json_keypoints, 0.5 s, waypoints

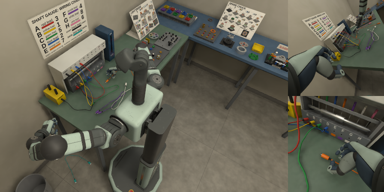R 544 -329 894, -3 53 -85, 100 4 -1, 13, tips 14 21 91, 14 58 92, 5 37 63, -8 34 55. L 393 301 1102, 5 -41 -91, -67 66 -34, 14, tips 14 -21 90, 14 -58 91, 6 -37 62, -8 -34 55. Base. Camera -243 515 2106, 28 -55 -79, -83 -55 8
{"right": {"points": [546.7, -392.3, 995.9, 526.9, -329.9, 893.9, 560.2, -328.6, 893.7], "thumb": [14.3, 21.4, 90.8], "index": [14.4, 57.9, 91.8], "middle": [5.0, 36.7, 62.6], "ring": [-8.4, 33.6, 55.4]}, "left": {"points": [387.7, 350.2, 1211.3, 382.1, 311.8, 1096.5, 404.5, 289.5, 1107.8], "thumb": [13.8, -21.2, 90.2], "index": [14.1, -57.6, 91.5], "middle": [5.6, -37.0, 61.9], "ring": [-8.4, -33.6, 55.5]}, "base": [0.0, 0.0, 0.000]}

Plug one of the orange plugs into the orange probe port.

{"right": {"points": [554.9, -366.3, 964.6, 534.3, -304.9, 862.2, 567.7, -303.0, 862.1], "thumb": [13.8, 20.7, 90.7], "index": [14.3, 57.9, 91.8], "middle": [4.7, 36.3, 63.2], "ring": [-8.4, 33.6, 55.5]}, "left": {"points": [388.0, 350.1, 1211.2, 382.3, 311.7, 1096.4, 404.6, 289.4, 1107.6], "thumb": [13.9, -21.3, 90.3], "index": [14.3, -58.3, 91.4], "middle": [5.6, -36.4, 61.6], "ring": [-8.6, -33.7, 55.7]}, "base": [0.0, 0.1, 0.000]}
